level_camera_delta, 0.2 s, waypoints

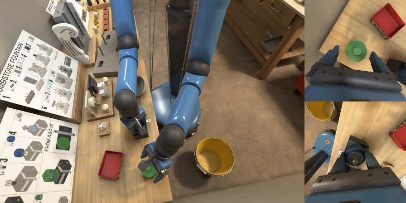R -146 641 270, 0 100 1, -73 0 -69, 55. L -88 649 96, -42 88 -25, -51 0 86, 94. Base. Camera 1518, -11 84 53, 99 13 0

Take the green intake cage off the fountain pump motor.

R500500500499499499490 L520475489501501500500 B500500500
